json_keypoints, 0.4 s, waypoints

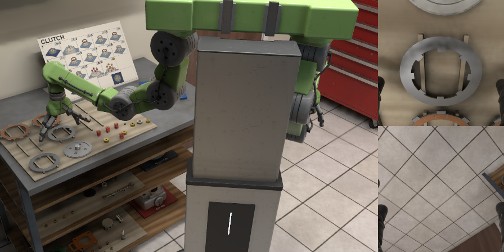R 349 -296 86, 0 0 -100, 0 100 0, 126, tips 18 -74 147, 18 74 147, -18 74 147, -18 -74 147. L 245 648 38, 0 0 -100, -71 70 0, 126, tips 18 98 131, 18 -104 128, -18 -75 146, -18 76 146. Base. Camera -1082 102 976, 83 3 -55, 6 -100 3
{"right": {"points": [349.6, -296.0, 205.5, 349.4, -369.1, 85.6, 349.4, -223.0, 85.5], "thumb": [18.4, -73.8, 146.7], "index": [18.4, 73.6, 146.7], "middle": [-18.4, 73.6, 146.7], "ring": [-18.4, -73.6, 146.7]}, "left": {"points": [245.4, 647.8, 158.5, 193.4, 699.0, 38.4, 297.1, 596.1, 38.5], "thumb": [18.4, 98.2, 130.9], "index": [18.4, -104.2, 127.7], "middle": [-18.4, -75.5, 145.8], "ring": [-18.4, 75.6, 146.1]}, "base": [0.0, 0.0, 0.000]}

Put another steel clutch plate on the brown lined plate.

{"right": {"points": [349.4, -296.1, 205.6, 349.2, -369.0, 85.5, 349.2, -222.9, 85.7]}, "left": {"points": [244.9, 647.2, 143.5, 193.1, 698.8, 23.5, 296.9, 595.9, 23.4], "index": [18.4, -104.9, 126.0], "middle": [-18.4, -75.4, 145.9], "ring": [-18.4, 75.4, 146.2]}}
